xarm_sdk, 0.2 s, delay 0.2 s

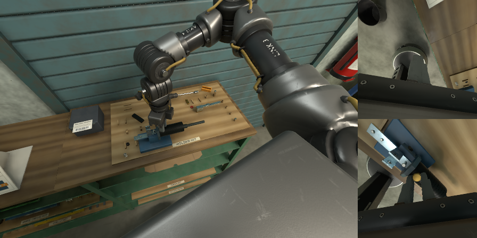R 444 -151 108, 0 0 -100, 71 -70 0, 16. L 429 358 192, 0 0 -100, 63 -78 0, 0. Base. Head -30 52. Camera 116 -37 592, 53 -31 -79, -50 -87 0
right.set_servo_cartesian([444.1, -151.4, 107.5, 179.9, 0.1, 45.3])
right.set_gripper_position(125)
left.set_servo_cartesian([429.0, 358.4, 191.6, 179.9, 0.0, 38.8])
left.set_gripper_position(0)
base.move(0.0, 0.0, 0.0)
head.move(-29.9, 51.9)

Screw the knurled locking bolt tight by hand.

right.set_servo_cartesian([445.8, -152.7, 108.3, 180.1, 0.1, 81.1])
right.set_gripper_position(241)
left.set_servo_cartesian([428.4, 358.3, 191.9, 179.9, 0.0, 38.8])
left.set_gripper_position(3)
